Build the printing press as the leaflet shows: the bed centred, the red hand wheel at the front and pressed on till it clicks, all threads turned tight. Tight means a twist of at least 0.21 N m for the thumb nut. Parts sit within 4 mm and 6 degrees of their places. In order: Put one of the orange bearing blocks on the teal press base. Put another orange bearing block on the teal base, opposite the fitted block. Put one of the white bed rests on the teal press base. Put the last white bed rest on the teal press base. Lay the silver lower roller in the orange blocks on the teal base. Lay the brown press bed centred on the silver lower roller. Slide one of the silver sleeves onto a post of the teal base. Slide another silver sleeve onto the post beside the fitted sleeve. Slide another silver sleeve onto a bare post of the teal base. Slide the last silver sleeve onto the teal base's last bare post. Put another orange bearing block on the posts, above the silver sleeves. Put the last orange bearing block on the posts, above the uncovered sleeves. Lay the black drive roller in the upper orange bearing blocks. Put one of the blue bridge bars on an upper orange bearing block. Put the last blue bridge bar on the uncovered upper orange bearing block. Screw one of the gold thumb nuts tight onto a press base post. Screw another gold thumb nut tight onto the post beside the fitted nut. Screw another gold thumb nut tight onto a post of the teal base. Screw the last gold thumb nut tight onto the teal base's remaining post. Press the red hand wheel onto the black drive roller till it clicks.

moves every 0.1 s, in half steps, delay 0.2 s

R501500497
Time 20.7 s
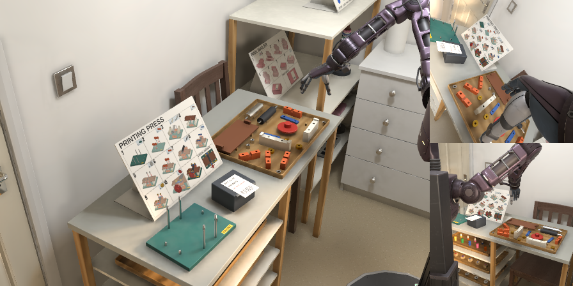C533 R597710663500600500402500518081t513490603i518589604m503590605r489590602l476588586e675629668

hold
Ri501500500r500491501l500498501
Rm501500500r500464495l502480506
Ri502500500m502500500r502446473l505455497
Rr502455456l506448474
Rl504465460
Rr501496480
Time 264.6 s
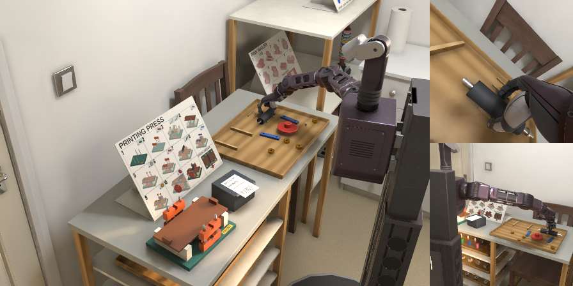C533 R562779741499600499416500553046t513510604i520568605m505568605r492534556l482533550e616705681

R501500497t500504500i500495500m500495500
Ri500495500m500495500
Rt500501500i500499500m500499500
Rt501513498i500495499m500494498r500500499l500500499
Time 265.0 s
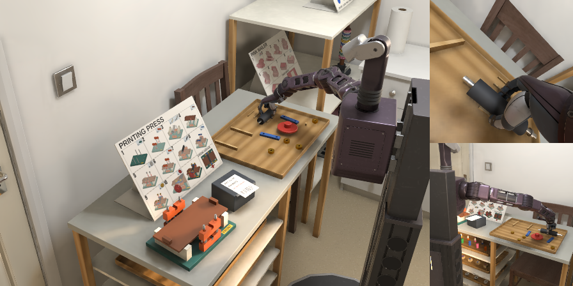C533 R561781741499600499416500553034t513516604i520562605m505562606r492534556l482533550e615707681

Rt502525493i499489497m500489495r500500497l501500498
Rt503532489i498484496m499485494
Ri498485496m499485494l501501498
Rt503531488i498483495m499483494r500500498l501500498
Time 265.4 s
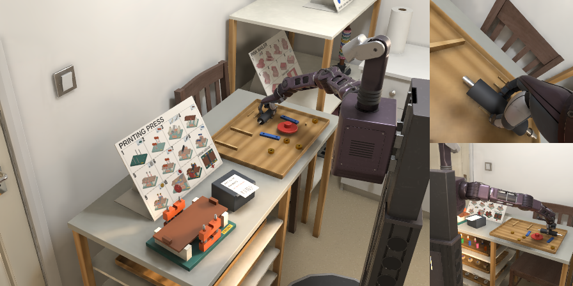C533 R562781741500600499415500553030t513517604i520561605m506561605r492534555l482533549e615707681

R500488496i499483495r500500498e498488504
R497474492r500500498l500500498
R491456478500506500500
R481440455500514500500r500500498l500500498
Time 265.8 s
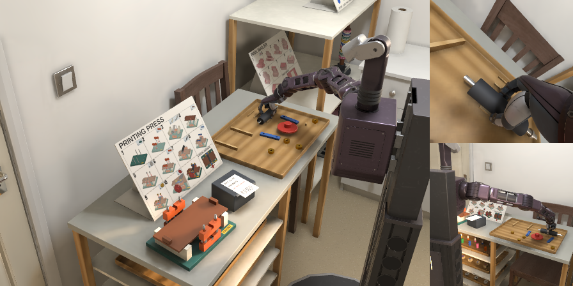C533 R562781741500600499415500553029t513518604i519560605m505560605r492534552l483533547e615706681

R473434434498520501500
R467442421498522501500
R465454418498524501500r500501498l500501499
R461460411500528500500
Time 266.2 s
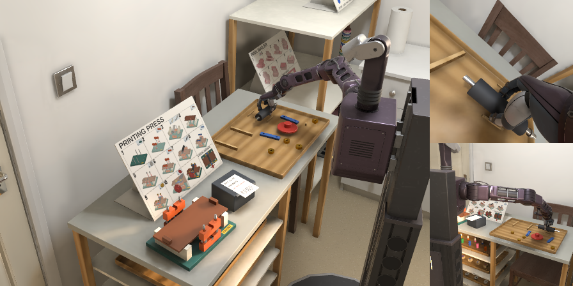C533 R558770732500600499421501561029t513518604i520560605m505560605r492534550l483533544e624693683

R457460404500532500500
R453458398501534502500
R452458396501534502500
R453460398500532500500r499501499l500501499
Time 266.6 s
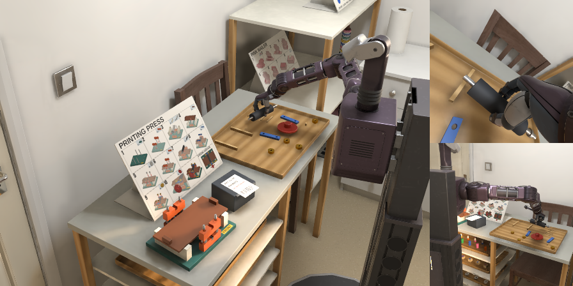C533 R552764718500600499431501573029t513518604i520560605m505560605r492534548l482534544e627692682

R454466399499530498500
R459474408499526498500e444498502
R466484420500520500500e447498498
R477492441500512500500e458500498
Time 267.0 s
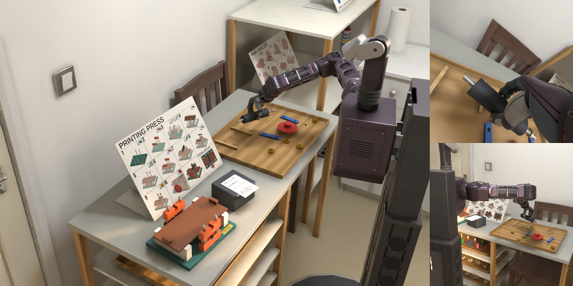C533 R543757699500600500448500586029t513518604i520560605m505560605r491535547l482535543e620690683

R486496462e469496496
R493500481
R496498490498500501500
hold
